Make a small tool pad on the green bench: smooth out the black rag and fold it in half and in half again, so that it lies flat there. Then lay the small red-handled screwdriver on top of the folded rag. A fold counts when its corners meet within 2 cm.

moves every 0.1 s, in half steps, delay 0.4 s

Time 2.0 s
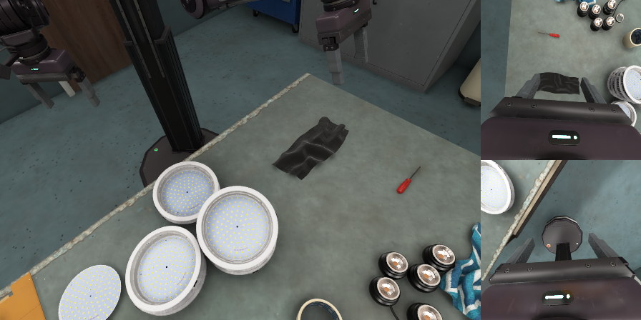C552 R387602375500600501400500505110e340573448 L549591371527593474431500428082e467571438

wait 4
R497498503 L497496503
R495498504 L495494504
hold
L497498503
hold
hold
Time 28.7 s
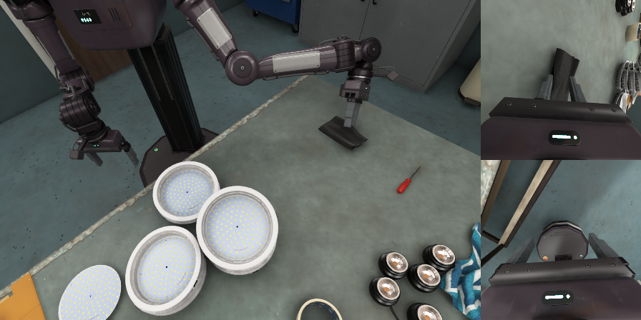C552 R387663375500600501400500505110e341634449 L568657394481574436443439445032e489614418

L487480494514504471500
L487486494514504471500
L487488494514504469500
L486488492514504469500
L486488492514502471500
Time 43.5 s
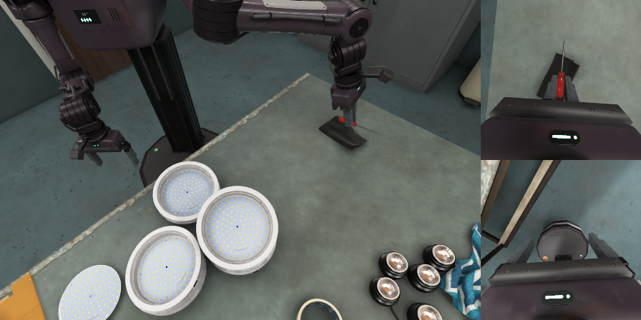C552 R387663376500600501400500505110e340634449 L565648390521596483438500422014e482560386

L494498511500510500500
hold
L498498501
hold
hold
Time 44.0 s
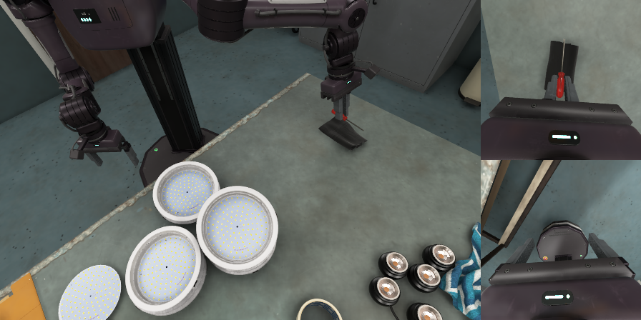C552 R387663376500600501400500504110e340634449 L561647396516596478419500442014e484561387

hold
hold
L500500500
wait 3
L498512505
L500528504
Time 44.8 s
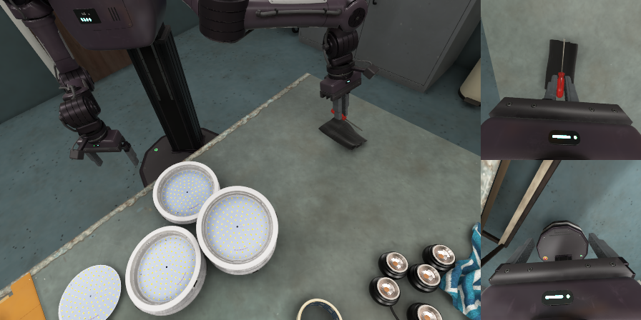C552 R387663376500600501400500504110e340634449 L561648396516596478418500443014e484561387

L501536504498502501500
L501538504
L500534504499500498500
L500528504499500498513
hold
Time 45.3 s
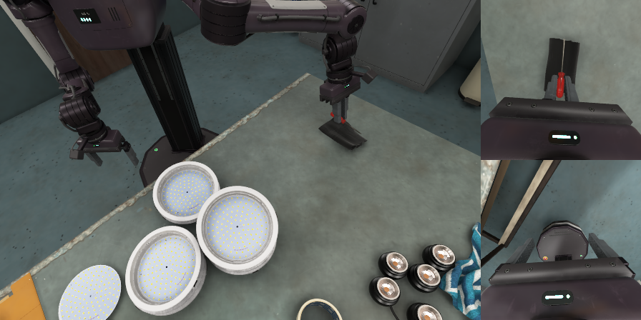C552 R387663376500600501400500505110e340634449 L561652397515596477418500443014e485563387

hold
hold
hold
hold
hold
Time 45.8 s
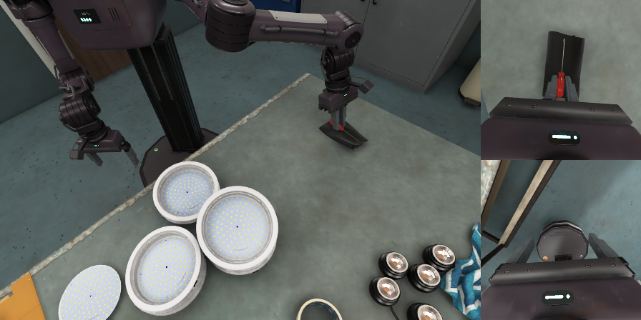C552 R387663375500600501400500505110e340634449 L562659397516596477417500444014e487567389

hold
L498496501
L498494501
L497492503
L497478503
L498460501
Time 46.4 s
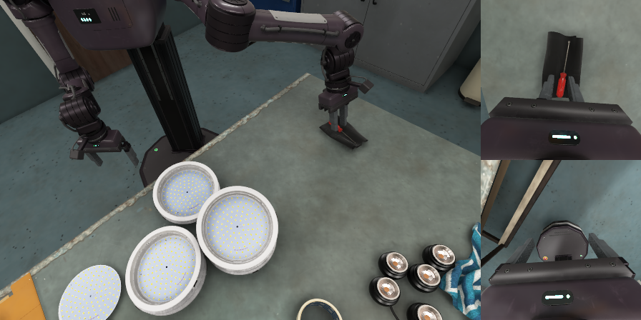C552 R387663376500600501400500505110e340634449 L562659397516596477417500444027e487567389

L498442501
Re503502497 L499432503497500497500e494464496
L499424503493500494500e497448497
L499422503492500495500
L497436503492500497500e497482499
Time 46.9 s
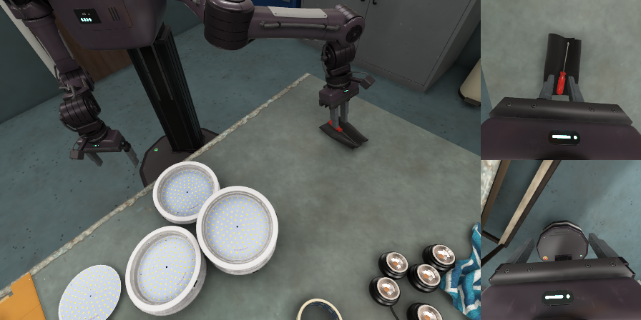C552 R387663375500600501400500504110e340634449 L562655397516596477417500444027e486565388

L498458501494500496500e494510496
L498480501
hold
hold
L499498503
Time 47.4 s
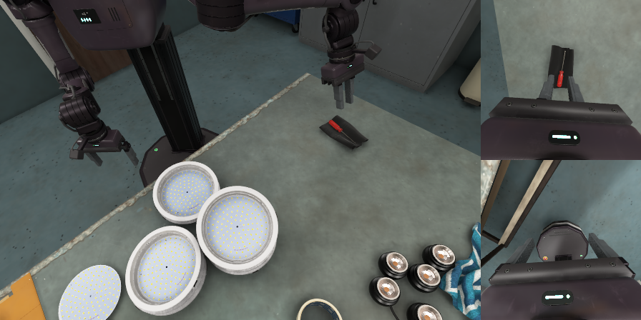C552 R387663376500600501400500504110e341634449 L561636397519594471418500443027e484555387

L498496501500500500507
L489494489500498500500e490486495
L479490474498496501521e473464491
L466484457497494499500e454448488
L457478444499492498535e438458483
L452474437499490498500e428478481
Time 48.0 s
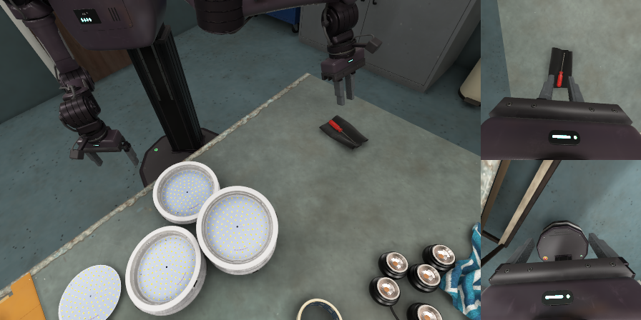C552 R387663376500600501400500504110e341634449 L561633397520593470418500443027e483556387

L451476435500490500522e424488482
L453478439500490500500e431490488
L457480444500492500506e437492492
L467482459499494498500
L478486472497496499500
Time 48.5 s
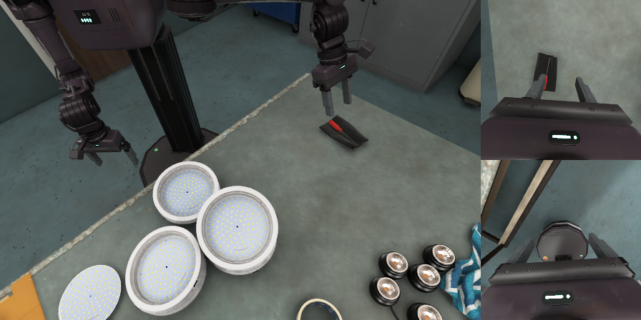C552 R387663375500600501400500505110e341634449 L552629384523593471421500438062e469546383

L489494489
hold
L499498503
hold
hold
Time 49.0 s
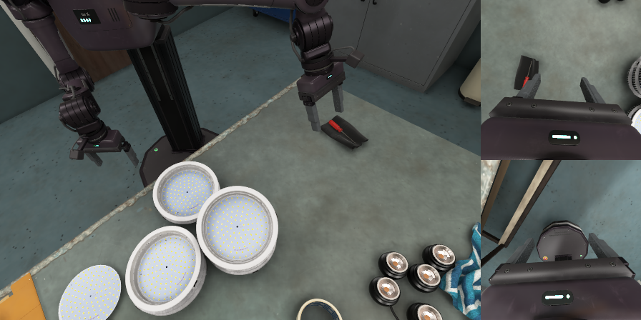C552 R387663375500600501400500505110e341634449 L543625370525593472426500433081e454544381

hold
hold
hold
hold
hold
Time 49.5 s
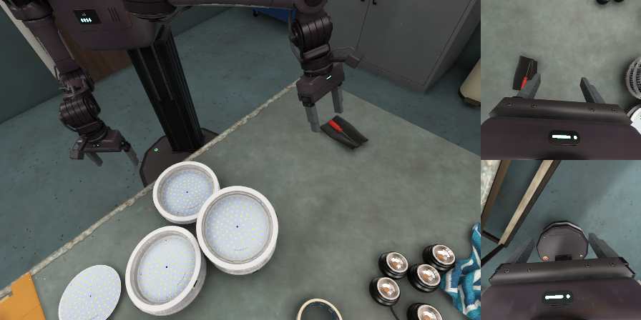C552 R387663375500600501400500504110e341634449 L542625370525593472426500433081e454544381

hold
hold
hold
hold
hold
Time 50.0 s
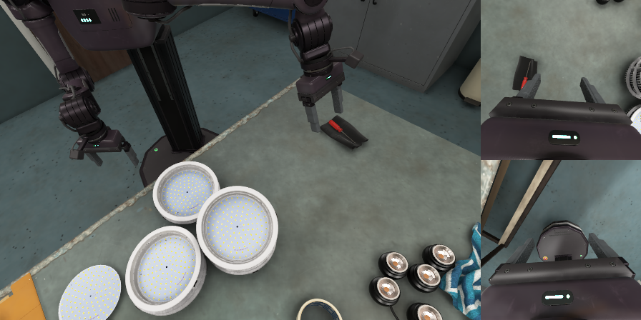C552 R387663376500600501400500505110e341634449 L542625370525593472426500433081e454544381

done
